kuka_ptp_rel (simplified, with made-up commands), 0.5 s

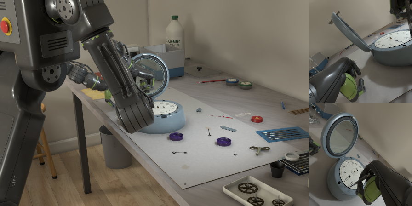R joints 7 25 -44 133 -16 -101 60, 364 -141 124, 10 -4 -99, 95 -30 10, 0, tips 17 35 107, 19 53 108, 7 45 63, -10 43 56, -22 41 51. L joints 49 40 -97 98 -13 -25 93, 449 46 25, 16 -34 -93, -83 47 -31, 3, tips 17 -34 107, 18 -60 107, 6 -43 74, -10 -40 66, -21 -39 59. Torso joints 472. Base. Camera -638 -989 554, 74 59 -33, 61 -79 -4

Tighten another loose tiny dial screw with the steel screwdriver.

R: PTP_REL {A1 0.87, A2 2.65, A3 0.50, A4 1.42, A5 4.47, A6 2.86, A7 -3.91}
L: PTP_REL {A1 -0.02, A2 0.02, A3 0.01, A4 0.05, A5 -0.03, A6 -0.03, A7 0.00}
L: GRIP(2.9)
